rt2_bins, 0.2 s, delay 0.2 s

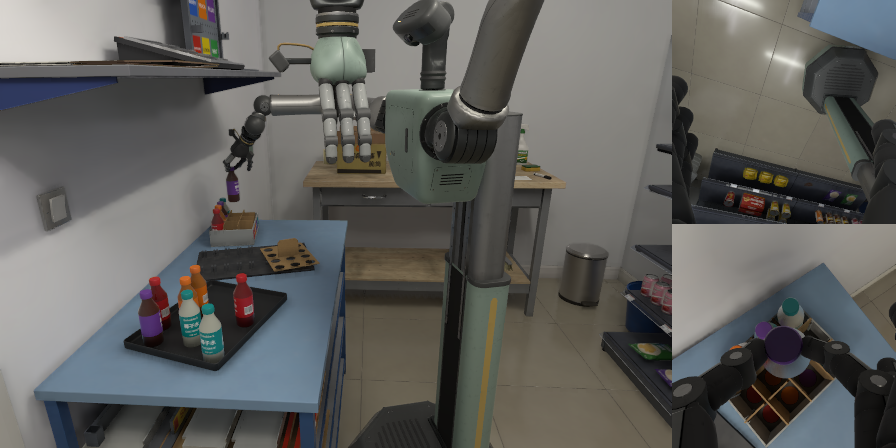R 616 -694 293, 45 -46 -77, -71 -71 1, 20, tips 0 -20 144, 23 79 145, 0 18 146, -23 79 145. L 386 454 542, 0 0 -100, 0 -100 0, 126, tips 0 76 145, 23 -74 147, 0 -74 147, -23 -74 147. Base. Camera 504 1093 636, -16 -93 -32, -98 18 -1

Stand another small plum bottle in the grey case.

0 128 127 113 128 128 128 245 128 128 128 128 128 128 128 128 128 128 128 128 128 128 128 128 128 128 0 128 128 128 128 128 128 128 128 128 128 128 128 128 128 128
